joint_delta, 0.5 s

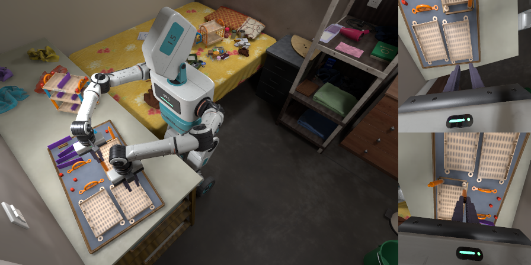R joints 102 7 -97 56 -77 92 -32, 567 -50 193, 0 0 -100, 99 -16 0, 8. L joints 127 29 -125 74 -55 86 -63, 540 220 262, 0 0 -100, -99 13 0, 27. Torso joints 347. Base. Camera 650 701 1218, -44 -41 -80, -70 71 3

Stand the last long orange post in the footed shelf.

R488469499481495487511492 B500500500
